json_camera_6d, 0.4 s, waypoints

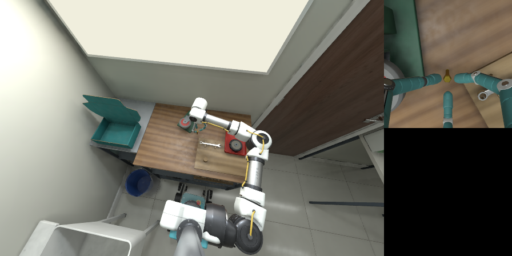R 45 13 1007, 0 49 87, 36 81 -46, 24, tips 0 -19 200, 16 9 200, -16 9 199. Camera 969, 0 -49 -87
{"arm": {"position": [0.045, 0.013, 1.007], "rotation": [0.931, -0.318, 0.178, 0.364, 0.810, -0.459], "gripper": 0.024, "thumb": [0.000, -0.019, 0.200], "index": [0.016, 0.009, 0.200], "middle": [-0.016, 0.009, 0.199]}}

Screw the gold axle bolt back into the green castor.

{"arm": {"position": [0.044, 0.025, 1.030], "rotation": [0.931, -0.319, 0.176, 0.364, 0.814, -0.452], "gripper": 0.024, "thumb": [0.000, -0.019, 0.200], "index": [0.016, 0.009, 0.200], "middle": [-0.016, 0.009, 0.200]}}
